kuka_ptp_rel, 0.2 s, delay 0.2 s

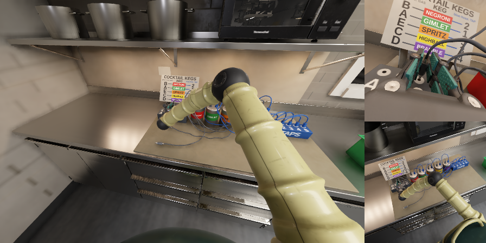R joints 113 -12 38 82 27 74 139, 962 193 130, 100 -7 -1, -7 -100 -2, 18. Torso joints 659. Base. Camera 137 11 603, 80 10 -60, 13 -99 0

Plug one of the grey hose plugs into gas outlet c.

PTP_REL {A1 -0.91, A2 0.79, A3 1.14, A4 0.00, A5 -1.12, A6 0.67, A7 -0.99}
GRIP(0.2)
